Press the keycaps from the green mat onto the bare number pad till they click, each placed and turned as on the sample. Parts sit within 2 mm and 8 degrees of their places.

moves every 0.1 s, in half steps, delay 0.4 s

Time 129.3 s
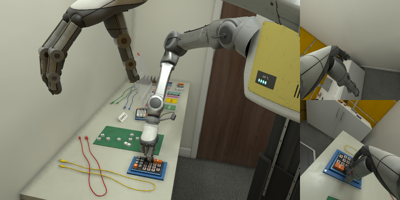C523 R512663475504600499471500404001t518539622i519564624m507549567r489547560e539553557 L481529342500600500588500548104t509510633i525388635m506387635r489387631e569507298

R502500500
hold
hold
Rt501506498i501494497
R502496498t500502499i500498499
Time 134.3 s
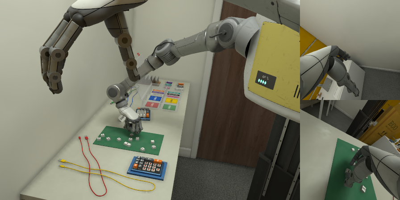C523 R488667533499600500584501445016t516528622i517573624m507547580r489544571e528561547 L481529342500600500587500548104t509510633i525388635m506387635r489387631e569507298

R502506498t501505500i501494500
Rt501505500i501495500
Rt501505500i500494500
R504498501t501505500i500494500
Rt500501500i500497500
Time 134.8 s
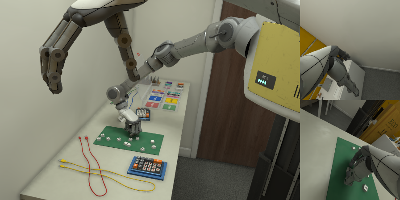C523 R488670533499600501583502444008t517533622i518567624m507547580r489544571e528563546 L481529342500600500587500548104t509510633i525388635m506387635r489387631e569507298

Rt500503499i500497498m500500499
Rt500506498i501495497m500500497r500500497
Ri501495497m500500496
Rt501507498i501494497r500500497
Rt501508497i501493497m500500497r500500497
Rt501509497i501492497m500500497r500500497
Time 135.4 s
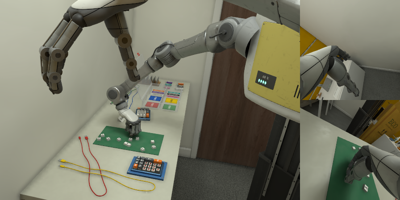C523 R488670533499600501583502444002t517537623i519562625m507547580r489544571e528563546 L481529342500600500587500548104t509510633i525388635m506387635r489387631e569507298

R502498498
R502494498t501509497m500500497r500501497
R502486498
R503476496t501509497m500500497r500501497
R508466485498498500500
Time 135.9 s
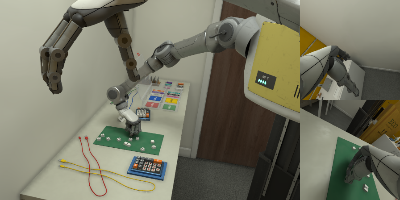C523 R488670533499600501583502444002t517537623i519562624m507547575r489544567e528563546 L481529342500600500588500548104t509510633i525388635m506387635r489387631e569507298

R512460469498496500500t501509497m500500497r500501497
R521462440500492500500
R528466417500488500500
R534478402500484500500t501509497m500501498r500501499
R537490394498482500500
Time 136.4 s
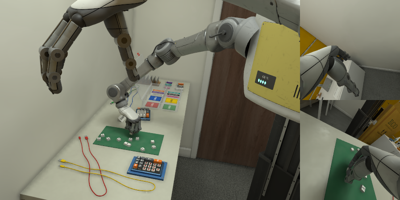C523 R489666532499600501583502444001t517537623i519562625m507548571r489545562e528559548 L481529342500600500587500548104t509510633i525388635m506387635r489387631e569507298

R537498392498484500500
R535498392498484500500
R536498390498484500500t501509497
R537498392500482498500t501509497
R537498396500484498500t501509496
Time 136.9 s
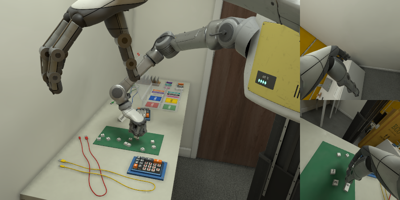C523 R496660511498600501589502455002t517537623i519562625m507548568r489547560e527553550 L481529341500600500587500548104t509510633i525388635m506387635r489387631e569507298

R533498406500486500500t501509496
R524506431498490500500t500509497
R516512456498492500500t500508497
R509510479t500508497
R505506493t500509497
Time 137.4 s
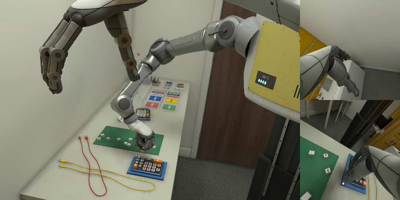C523 R505660483498600501595502468002t517538623i519562625m507549567r489547560e520560542 L481529342500600500587500548104t509510633i525388635m506387635r489387631e569507298

Rt500509497
Rt500509497
Rt500509497
Rt500509497
R502498500502500500500t500508497
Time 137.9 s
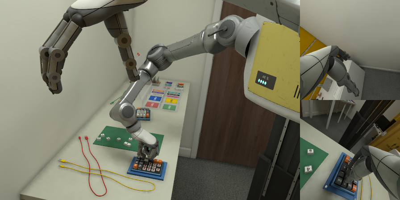C523 R508662472498600500597502474002t517538623i519562625m507549567r489547560e518565536 L481529342500600500588500548104t509510633i525388635m506387635r489387631e569507298

R500502498509500495500t500508497
R501504496513502492500t500508497
R499506496t500509496
R502506498504500499500t500509496
R504506501t500509497
R504504501500500500500t500508497
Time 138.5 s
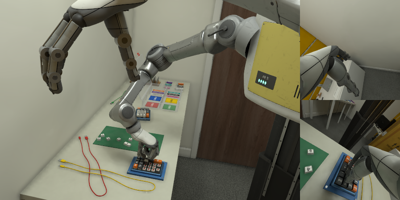C523 R508662472499600501597502474002t517538623i519562625m507549567r489547560e517566535 L481529342500600500587500548104t509510633i525388635m506387635r489387631e569507298

R502502500t500508497
Rt500508497
Rt500508497
Rt500508497
Rt500506498i501494497
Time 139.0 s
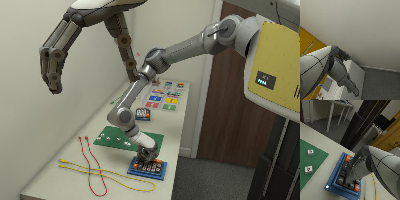C523 R508665472502600507596500474002t517538623i519562625m507549567r489547560e516568532 L481529342500600500588500548104t509510633i525388635m506387635r489387631e569507298

Rt500502499i500498499
R502496498t500499500i500501500
hold
R502494498t500498500i500502500
R508490497t500497500i500504500m500499504r500498504
R513488494498500498500t499495499i499506499m500499506r500499505
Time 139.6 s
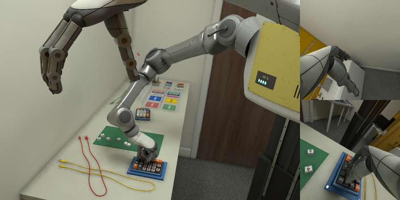C523 R508665472502600507596499474002t517538623i519562625m507549567r489547560e516568532 L481529342500600500587500548104t509510633i525388635m506387635r489387631e569507298

R520490489488500488500m499500508r500499507
R522496487479502479500m499500507r500499506
R517502492484502484500m500500506r500499505
R508508497493500493500m500499504r500499504
R504516499m500500502
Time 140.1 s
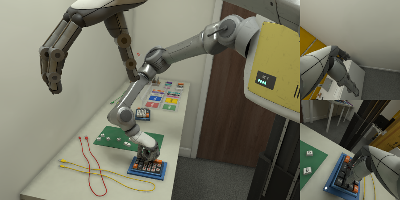C523 R509663472503600507596499473006t517534623i518567624m507548571r489545563e516567533 L481529342500600500587500548104t509510633i525388635m506387635r489387631e569507298

R502522498m500500502
R504522499
R504524501t499497503m500500501
hold
Rt499496504
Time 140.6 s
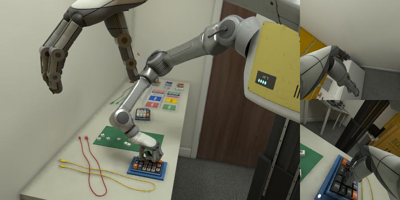C523 R512664469514599496595486474009t517533621i518570624m507547579r489544571e518571532 L481529342500600500588500548104t509510633i525388635m506387635r489387631e569507298

Rt499494505
Rt498493506
R508514499500500500500t498489506i500503500
R510494499504500515500t497487507
R512472502508498527500t497486507
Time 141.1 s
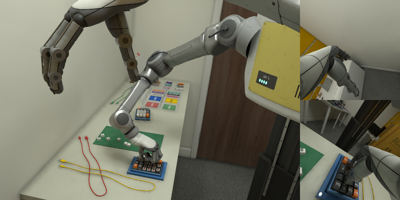C523 R512665469512599496596487474006t518536618i518570624m507547580r489544571e518572532 L482529342500600500588500548104t509510633i525388635m506387635r489387631e569507298

R506466513505496521500t498487505
R506470529501494508500t500499500
R508484558500486500500t501505497
R508494584500480498500t502507497
R508500602500476498500
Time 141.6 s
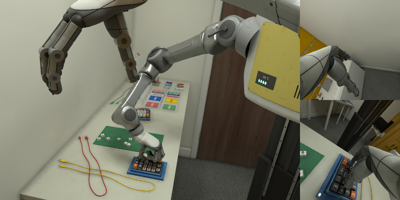C523 R512663470502600500596499474018t515526625i518573624m507547580r489544571e518567535 L481530342501600500587500548104t509510633i525388635m506387635r489387631e569507298

R509504608500476500500
R509510608500474500500t500501499
R509516608500474500500
R510520602502476500500
R509520594502478500500
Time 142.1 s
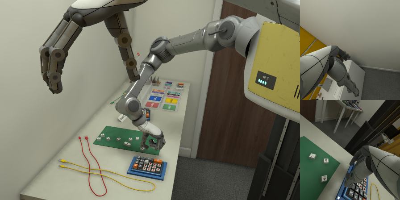C523 R513660489498600500599501489016t516528623i518573624m507547580r489544571e521558543 L481529342500600500588500548104t509510633i525388635m506387635r489387631e569507298

R508520570502482500500
R506516545502490500500
R503512521
R501506506500498502500
hold
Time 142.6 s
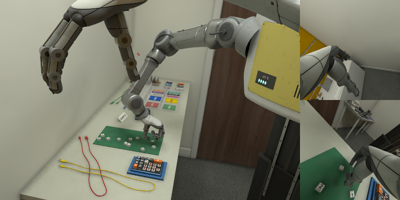C523 R515665516499600499599501511015t516529622i518573624m507547580r489544571e526551550 L481529342500600500587500548104t509510633i525388635m506387635r489387631e569507298

R502498498
hold
hold
R502506498t500501500i500498500
R502514498t501505500i501495500
R504514499i501495500
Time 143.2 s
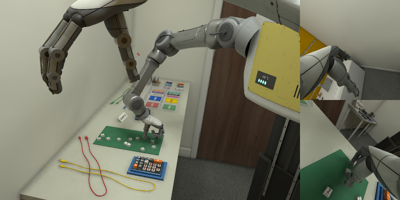C523 R515667520498600499599502514015t516529622i518573624m507547580r489544571e527551551 L481529342500600500587500548104t509510633i525388635m506387635r489387631e569507298

R504508499t501505500i501494500
Rt501505500i500495500
Rt501505500i500495500
Rt501505500i500494500
Rt501504500i501494500
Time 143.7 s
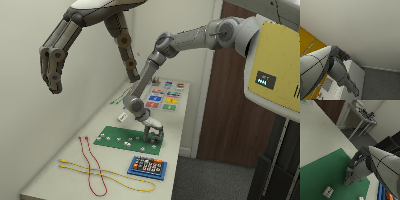C523 R515670520498600499599502514009t517532622i519569624m507547580r489544571e527553550 L481529342500600500587500548104t509510633i525388635m506387635r489387631e569507298

Rt500501500i500498499
Rt501504498i501496497m500500498r500500499
Rt500505498i500496497m500500496r500500497
Rt501506498i501494497
Rt501507498m500500497r500500497
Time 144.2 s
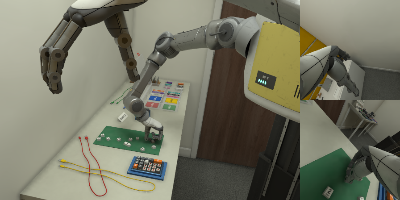C523 R515670520498600499599502514001t517537623i519562625m507547580r489544571e527553550 L481529342500600500587500548104t509510633i525388635m506387635r489387631e569507298

Rt501508498m500500497r500500497
R502498500t501509497i501493497m500500497r500500497
R502494500
R502486500t501508497m500500497r500501497
R502478498
